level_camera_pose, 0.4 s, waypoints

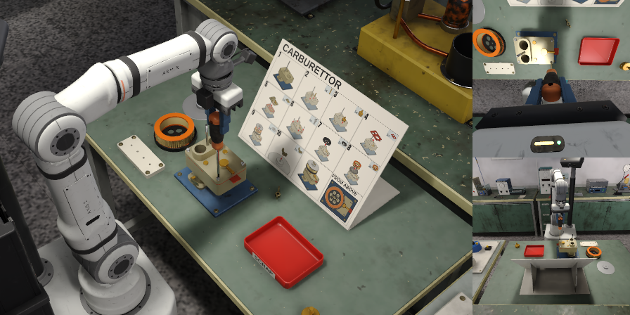R -44 1007 1038, 0 100 -1, 70 0 -71, 31. Base. Camera 1292, 0 73 68, 100 0 0
R489752510500600499570500429031 B500500500

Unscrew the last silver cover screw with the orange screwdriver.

R489752509499600500480500402000
